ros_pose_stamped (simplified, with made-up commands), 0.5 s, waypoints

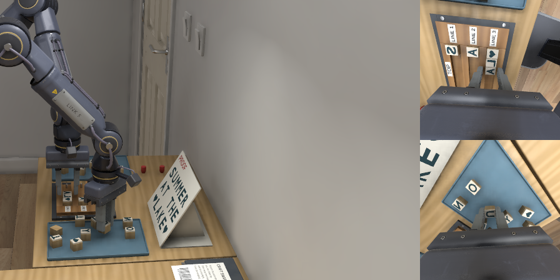R 519 -91 38, 0 0 -100, -51 -86 0, 23. L 401 87 41, 0 0 -100, -98 -17 0, 33. Base. Camera 644 -1494 796, 8 93 -35, 100 -6 8
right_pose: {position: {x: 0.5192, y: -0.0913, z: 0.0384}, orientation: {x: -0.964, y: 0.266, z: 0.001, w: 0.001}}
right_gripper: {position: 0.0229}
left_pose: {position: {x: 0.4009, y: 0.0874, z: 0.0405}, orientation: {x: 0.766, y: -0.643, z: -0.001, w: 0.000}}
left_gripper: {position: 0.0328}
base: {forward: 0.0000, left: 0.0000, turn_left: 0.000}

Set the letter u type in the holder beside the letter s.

right_pose: {position: {x: 0.5088, y: -0.0412, z: 0.0704}, orientation: {x: -0.999, y: -0.050, z: 0.000, w: 0.001}}
right_gripper: {position: 0.0000}
left_pose: {position: {x: 0.3888, y: 0.1417, z: 0.0646}, orientation: {x: 0.683, y: -0.731, z: -0.001, w: 0.001}}
base: {forward: 0.0001, left: 0.0000, turn_left: 0.000}
